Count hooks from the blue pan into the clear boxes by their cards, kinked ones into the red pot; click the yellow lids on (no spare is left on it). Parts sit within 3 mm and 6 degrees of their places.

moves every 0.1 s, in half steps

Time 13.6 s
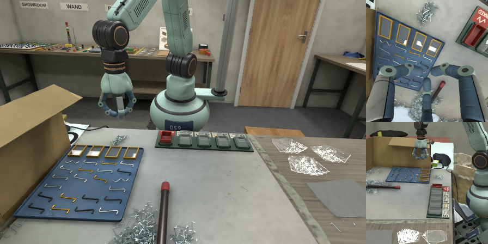C527 R451582410500600500599500484018t500483633i515508632m485508632e488474474

R472596445500520500500
R469604439498520501500
R472596445499520503500
R476582454499518503500
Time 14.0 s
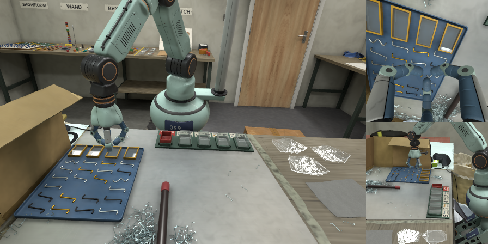C527 R445603398500600501595500470018t500483633i515508632m485508632e478487457

R483558466498512501500
R489536479498508501500
R495518489
hold
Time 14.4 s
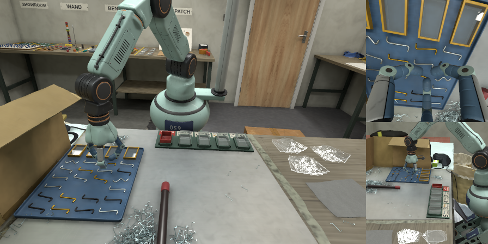C527 R442613393500600501593500463018t500483633i515508632m485508632e475494450

hold
hold
hold
R500522504
R499542507
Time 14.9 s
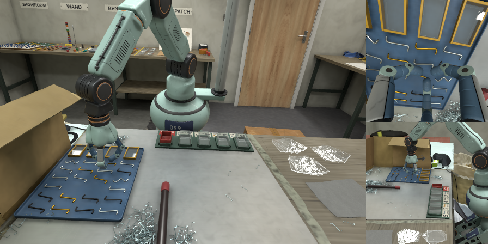C527 R442614393500600500593500464018t500483633i515508632m485508632e475494450

R498546505
R497540503
R499522503
R501508502
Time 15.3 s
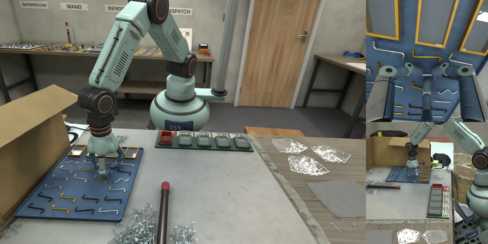C527 R442622394500600500593500463017t500483633i515508632m485508632e473498447

hold
hold
Rt500505500i496498500m504498500
hold
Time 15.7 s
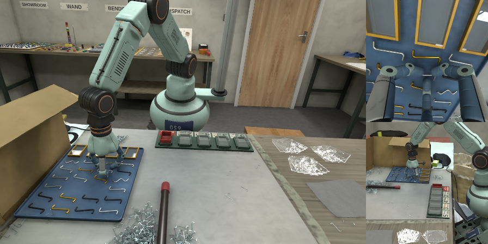C527 R442622394500600500593500463014t500486632i513507632m487507632e473498447

Ri496498500
Rt500504500i496498500m504498500
Rt500504500i496498500
Ri496498501m504498501
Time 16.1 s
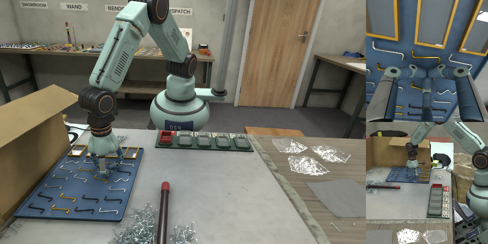C527 R442622394500600500593500463004t500491632i509505632m491505632e473498447

Rt500504500i496498500m500500501
Rt500505500i496498500
Rt500501499i498499499m502499499
Rt500502498i496498497m505497497
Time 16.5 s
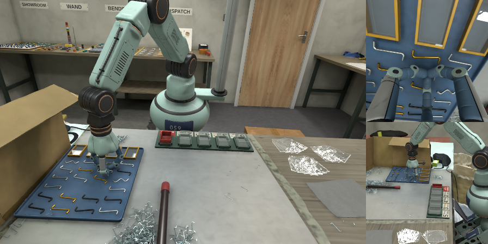C527 R442622394500600500593500463002t500493633i507504633m490506633e473498447

Rt500502497i496498496m506497496
hold
hold
R500488500500498500500
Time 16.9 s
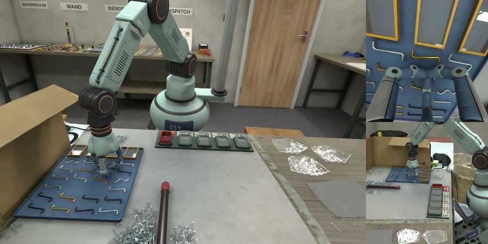C527 R442622394500600500593500463002t500492632i507504632m491505632e473498447

R503472503500494500500
R516454511500482500500
R533444521500466500500
R562452537499452498500
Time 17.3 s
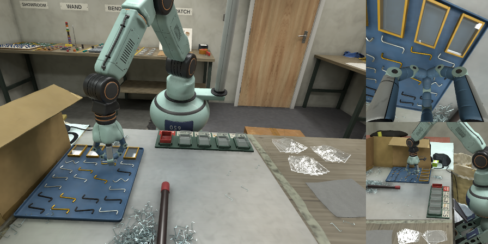C527 R445613396500600500597500477002t500492632i507503632m491505632e477491452

R589470549501444497500
R603484556502440499500
R609488560502440499500
R612490563502438499500
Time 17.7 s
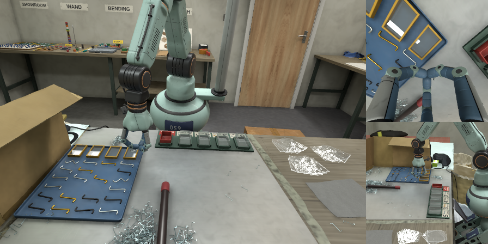C527 R470608410500600500596500527002t500492632i507503632m491505632e488481462

R611490561502438499500
R609492562501440497500
R607492567501440497500
R594496577501438497500
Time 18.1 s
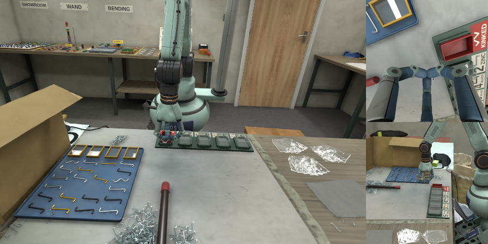C527 R493607425499600500574500567002t500492632i507503632m491505632e497473473

R578500584501440497500
R559506586502448499500
R541510580504456498500
R523518553503472497500
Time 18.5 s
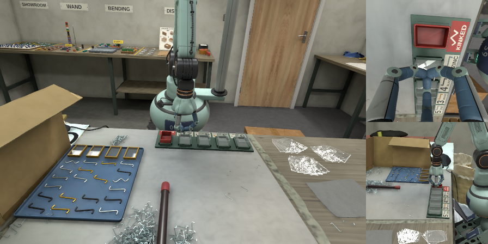C527 R505608443500600501544499590002t500492632i507503632m491505632e501469483

R511522526501488497500
R503516507500496500500
hold
hold
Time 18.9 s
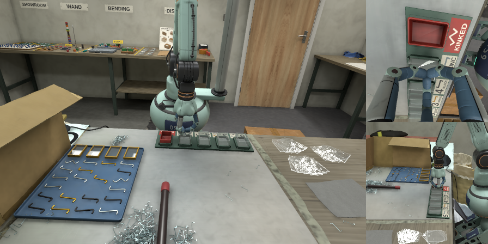C527 R506611444500600501541499591002t500492632i507503632m491505632e501470481

R500500500
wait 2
R503510501502502499500
R504518500
R504514498
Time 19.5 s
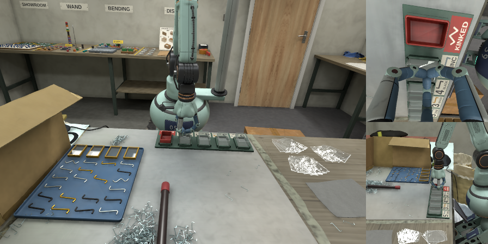C527 R506613445500600502542498591002t500492632i507503632m491505632e502471479

hold
hold
hold
Rt500500499i498500498m503499498
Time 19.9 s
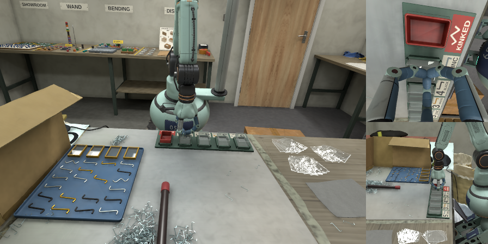C527 R506613444500600502542498591002t500492632i507503632m491505632e502471478

Rt500495500i503503500m498501500
Rt500492500i507505500m495503500
Rt500492501i507505501m494504501
hold
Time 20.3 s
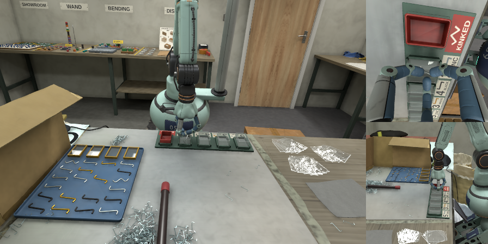C527 R506613444500600502542498591015t500484633i513508633m487508632e502471478

Rt500498500i502501500
hold
hold
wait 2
Rm498501501
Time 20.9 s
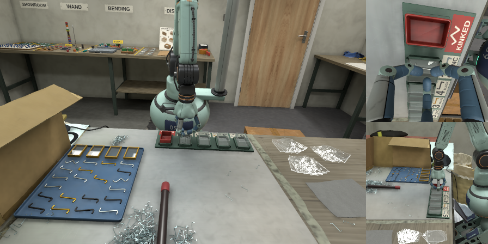C527 R506613444500600502542498591017t500483633i514508632m486508632e502471478

R500498500
R498480501
R494462496500504500500
R468462477500522500500m501500500
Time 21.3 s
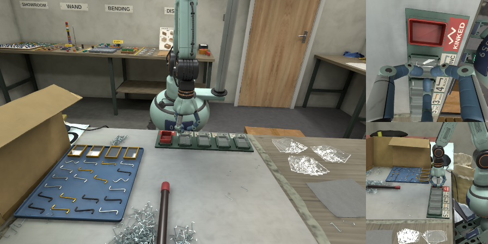C527 R505608444500600501545499589018t500483632i514508632m484509633e501469483

R439474454500542500500m501499500
R418488437501556502500
R408498428501564502500
R403504426499566503500
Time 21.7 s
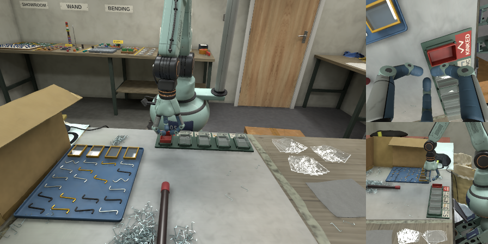C527 R489606432501600502574498567018t500483632i514508632m485508633e497471478

R404504428499564503500
R404504428499566503500
R403504426499568503500
R403504426499566503500
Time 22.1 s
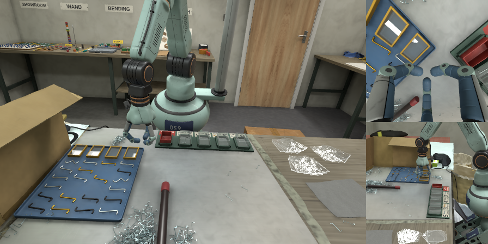C527 R466606414501600501599499517018t500483633i514508632m485508633e489477467

R403504426499566503500
R406504429499564503500
R406504427499566503500
R406506427499566503500
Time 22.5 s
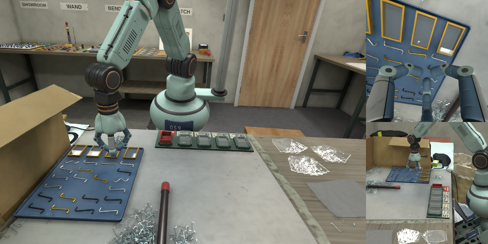C527 R445607398501600501595499468018t500483633i514508632m485508633e479487456

R407510431499564503500
R416518436499558503500
R429522446499552503500
R452518464499536503500
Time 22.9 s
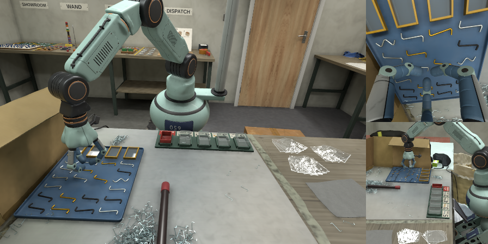C527 R429610386501600501576500434018t500483633i514508632m485508633e468501447

R471514478498522501500
R484508489498512501500
R494502496
hold
hold
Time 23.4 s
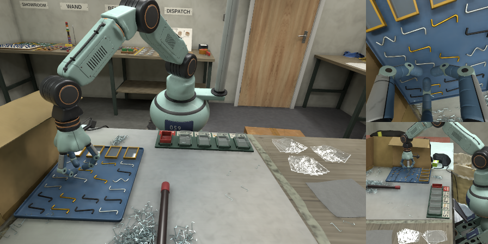C527 R425612383500600500568500427018t500483633i514508632m485508633e466505445

hold
R502522504500498500500
R502542506
R501548506
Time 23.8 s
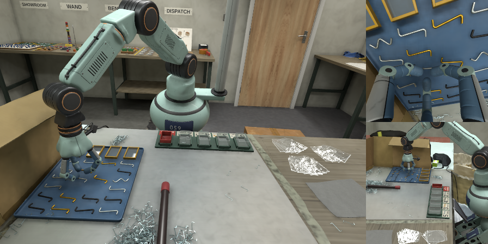C527 R425617383500600500569500427018t500483633i514508632m485508633e465507444

R500540504
R501522502
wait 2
R500500500
Rt500505500i496498500m505498500
